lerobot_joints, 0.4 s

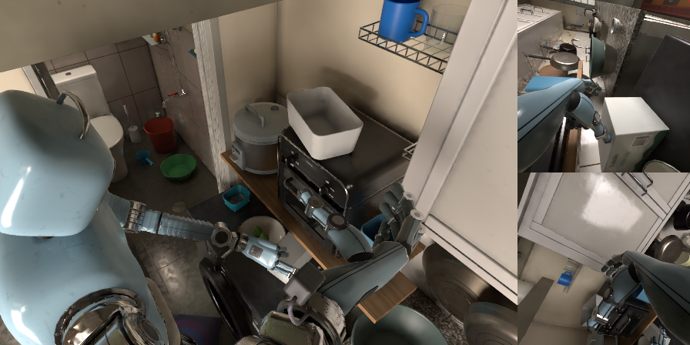R joints 21 68 52 134 -91 81 -54, 360 -259 821, 35 93 7, 91 -33 -25, 108, tips 16 23 126, 25 155 127, 7 155 127, -11 156 122, -28 156 103. L joints 14 28 -42 76 70 -10 -94, 503 67 113, 67 21 -71, -30 95 -1, 108, tips 5 -49 129, 27 -183 112, 6 -185 121, -9 -63 73, -21 -60 64. Torso joints 695. Camera 105 -436 1145, 39 61 -69, 83 -56 -3
{"right_j1.pos": 20.7, "right_j2.pos": 68.0, "right_j3.pos": 51.5, "right_j4.pos": 134.5, "right_j5.pos": -90.6, "right_j6.pos": 81.4, "right_j7.pos": -53.8, "right_grip.pos": 100, "right_thumb_x.pos": 16.1, "right_thumb_y.pos": 22.8, "right_thumb_z.pos": 126.3, "right_index_x.pos": 24.9, "right_index_y.pos": 155.3, "right_index_z.pos": 127.3, "right_middle_x.pos": 6.6, "right_middle_y.pos": 155.1, "right_middle_z.pos": 127.3, "right_ring_x.pos": -11.4, "right_ring_y.pos": 155.8, "right_ring_z.pos": 122.5, "right_little_x.pos": -28.0, "right_little_y.pos": 155.9, "right_little_z.pos": 103.0, "left_j1.pos": 13.8, "left_j2.pos": 28.0, "left_j3.pos": -42.4, "left_j4.pos": 75.9, "left_j5.pos": 70.2, "left_j6.pos": -10.0, "left_j7.pos": -93.6, "left_grip.pos": 100, "left_thumb_x.pos": 4.8, "left_thumb_y.pos": -49.2, "left_thumb_z.pos": 129.0, "left_index_x.pos": 26.8, "left_index_y.pos": -183.1, "left_index_z.pos": 112.0, "left_middle_x.pos": 6.0, "left_middle_y.pos": -185.3, "left_middle_z.pos": 120.6, "left_ring_x.pos": -9.2, "left_ring_y.pos": -62.7, "left_ring_z.pos": 73.5, "left_little_x.pos": -20.8, "left_little_y.pos": -60.2, "left_little_z.pos": 63.6, "t1.pos": 695.0}

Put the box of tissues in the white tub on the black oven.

{"right_j1.pos": 20.9, "right_j2.pos": 68.4, "right_j3.pos": 50.7, "right_j4.pos": 134.1, "right_j5.pos": -90.8, "right_j6.pos": 81.0, "right_j7.pos": -53.8, "right_grip.pos": 100, "right_thumb_x.pos": 16.1, "right_thumb_y.pos": 22.8, "right_thumb_z.pos": 126.3, "right_index_x.pos": 24.9, "right_index_y.pos": 155.3, "right_index_z.pos": 127.3, "right_middle_x.pos": 6.6, "right_middle_y.pos": 155.1, "right_middle_z.pos": 127.3, "right_ring_x.pos": -11.4, "right_ring_y.pos": 155.8, "right_ring_z.pos": 122.5, "right_little_x.pos": -28.0, "right_little_y.pos": 155.9, "right_little_z.pos": 102.9, "left_j1.pos": 16.2, "left_j2.pos": 30.0, "left_j3.pos": -47.4, "left_j4.pos": 74.7, "left_j5.pos": 79.7, "left_j6.pos": -6.8, "left_j7.pos": -100.8, "left_grip.pos": 100, "left_thumb_x.pos": 10.9, "left_thumb_y.pos": -50.9, "left_thumb_z.pos": 129.6, "left_index_x.pos": 26.7, "left_index_y.pos": -182.8, "left_index_z.pos": 111.5, "left_middle_x.pos": 6.0, "left_middle_y.pos": -185.4, "left_middle_z.pos": 120.5, "left_ring_x.pos": -9.2, "left_ring_y.pos": -62.7, "left_ring_z.pos": 73.0, "left_little_x.pos": -20.4, "left_little_y.pos": -60.2, "left_little_z.pos": 63.5, "t1.pos": 694.2}
